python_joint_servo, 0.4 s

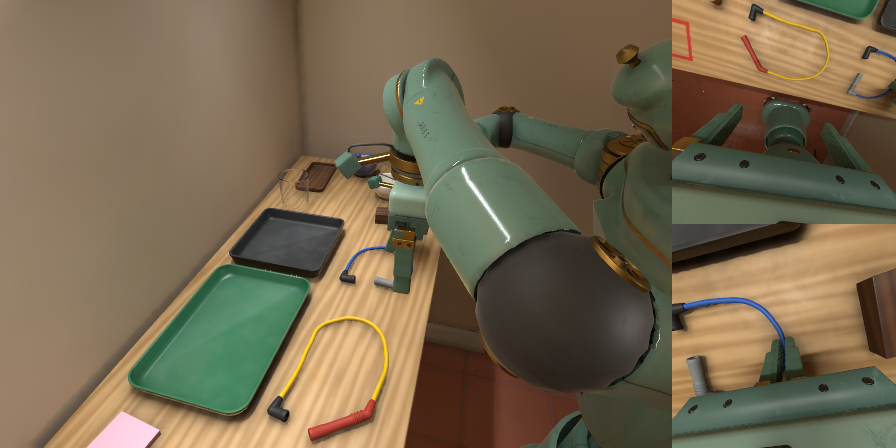R joints 98 53 -89 114 101 -97 91, 541 -234 15, 24 0 -97, 3 -100 1, 6. L joints 144 32 -99 104 162 -115 109, 461 118 255, 0 0 -100, 0 -100 0, 110. Torso joints 185. Camera 411 604 617, 25 -80 -54, -96 -29 -1
right.servo_j([1.715, 0.924, -1.551, 1.995, 1.758, -1.691, 1.581])
right.gripper.move(0.006)
left.servo_j([2.507, 0.551, -1.725, 1.813, 2.821, -2.003, 1.902])
left.gripper.move(0.110)
torso.move(0.185)

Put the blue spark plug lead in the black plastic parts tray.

right.servo_j([1.789, 0.914, -1.538, 2.001, 1.857, -1.755, 1.604])
right.gripper.move(0.000)
